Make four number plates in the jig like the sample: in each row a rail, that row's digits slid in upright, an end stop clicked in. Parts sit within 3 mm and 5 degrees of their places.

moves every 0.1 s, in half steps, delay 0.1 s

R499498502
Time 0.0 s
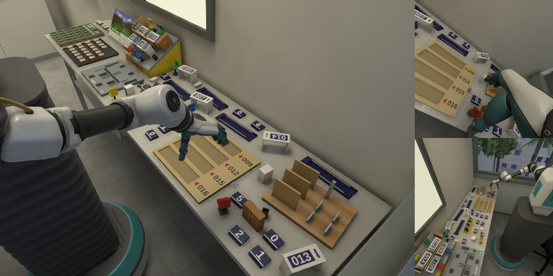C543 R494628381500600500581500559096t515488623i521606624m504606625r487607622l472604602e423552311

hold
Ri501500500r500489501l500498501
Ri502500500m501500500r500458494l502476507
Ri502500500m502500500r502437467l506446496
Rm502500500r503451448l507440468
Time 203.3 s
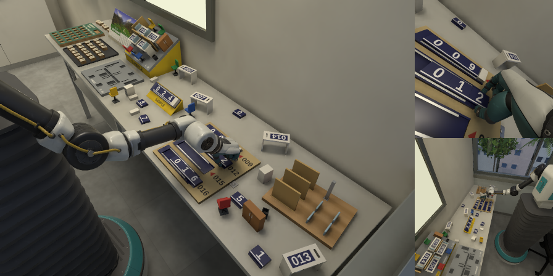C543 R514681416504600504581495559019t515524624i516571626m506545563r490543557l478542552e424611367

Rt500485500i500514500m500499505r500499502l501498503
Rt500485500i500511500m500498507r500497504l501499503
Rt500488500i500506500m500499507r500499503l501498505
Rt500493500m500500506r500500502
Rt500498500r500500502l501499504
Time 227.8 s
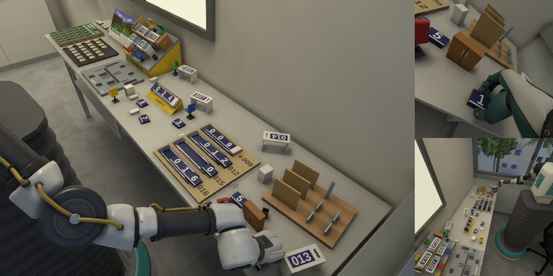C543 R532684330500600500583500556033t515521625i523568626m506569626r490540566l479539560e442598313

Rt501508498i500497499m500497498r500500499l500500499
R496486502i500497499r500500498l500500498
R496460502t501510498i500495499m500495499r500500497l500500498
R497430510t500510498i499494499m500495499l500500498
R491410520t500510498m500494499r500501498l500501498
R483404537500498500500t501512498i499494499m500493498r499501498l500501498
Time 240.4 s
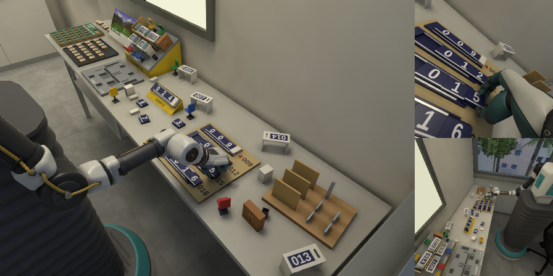C543 R504679404506600504581493558025t513525624i523563624m506566625r490543557l478541551e415620346

hold
hold
hold
R496502502499500502500
R500496496501500498500
R517496475504502493500
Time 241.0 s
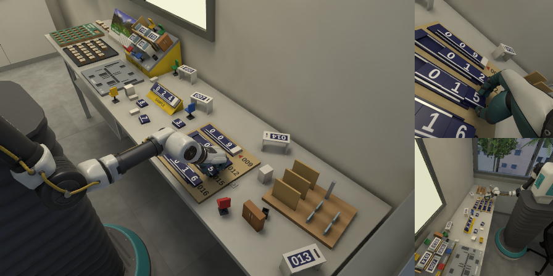C543 R503679405506600504581493559024t514525624i523563625m506566625r490543556l478542551e414620346

R534498450509502489500t505521494i499493497m499488495
R542500439513502486500
R539498441513502486500t504519495m499488495
R522488462
R505480487
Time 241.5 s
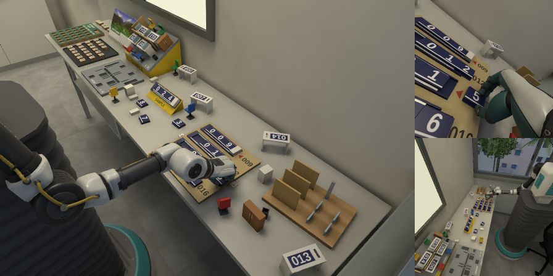C543 R511679393515598512580481556024t516526624i523564625m506566625r490543556l478542551e417619335

hold
R498492503t502520494
hold
hold
R499508497506492494500
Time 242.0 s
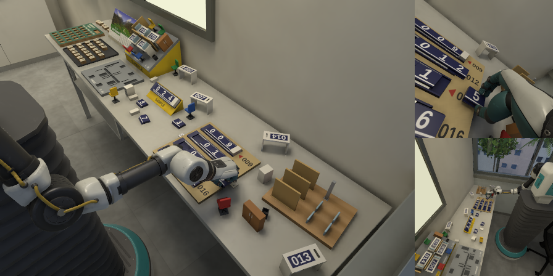C543 R512677391516598513580480556024t516526624i523564625m506566626r490543556l478542551e417618333

R499516497509484492500
R497516498506488494500
R495508504502496497500
R486506515t502520494i500491497m500489495
R479506525
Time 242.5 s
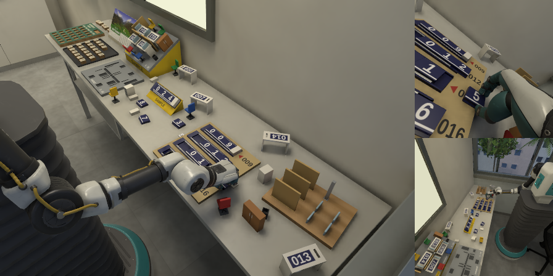C543 R512680391519596518575473561024t515527624i523565625m506567626r490543556l478542551e418618331

R476504530
R477504528t502519494i499494499m499484494
R477504528
R475504527
R474504529
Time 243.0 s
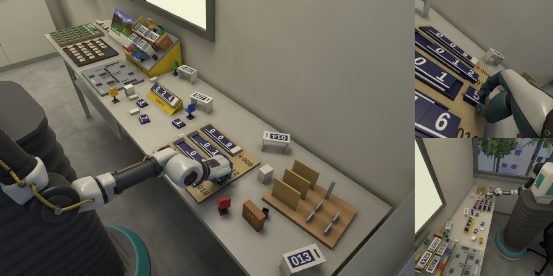C543 R508680398520596519575473561019t515529623i523558623m506569626r490543556l478542551e414620335

R475504527t501516495i500498500m500486495
R479504525t502514496i501501501m501487495
R481504524t504511498i501501501m501489496
Rt504507499i501503501m500490497
Rt504505499i500504501m500492497
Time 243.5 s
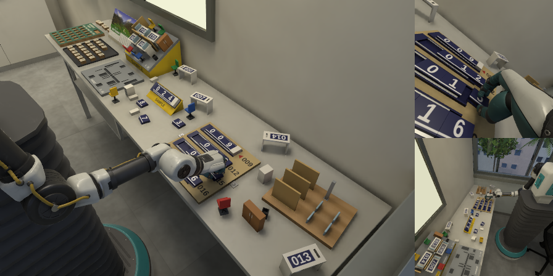C543 R503680403520596518575473561019t512528624i523557623m506569627r490543556l478542551e410621339

Rt504504499i500504501r500500501l500499501
Rt504503500i501504502m500494498r500499502l501499502
Rt504505499i501502501m500493497r500499503l501499503
R496500502500500500500t504510498i500499500m500491497
R502498497t504511498r500501499l500500499
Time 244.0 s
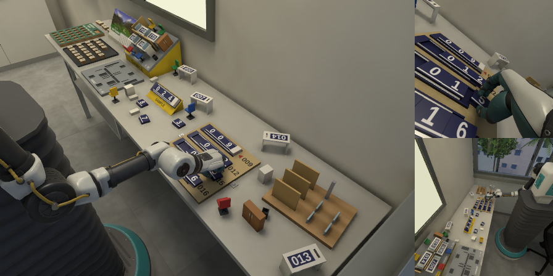C543 R503679404520596518575473561022t512526624i523560624m506568627r490542558l479541553e410621340

R514496480501492498500
R524498463501482498500t502510498r500501498l500501498
R530498453501478498500t501507498i500501500
R529496454501480498500t500505499i500502501m500492497
R516488472500488500500t500503499m500493497r500499501l501499501
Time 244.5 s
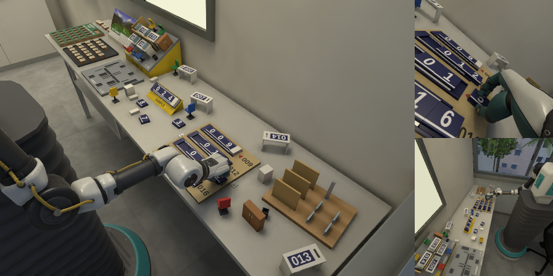C543 R507679397519596521568472568021t515528624i523559624m507568627r490543557l478542551e416619332

R504480493500496500500i500502501r500499502l501499502
R498482503t500502500i500502500r500499502
Rt500505499i500501500r500499502l500499502
Rt501509498i500499499m499493497r499500500l500500501
Rt501512497i500497499m499492497r500501499l500501499
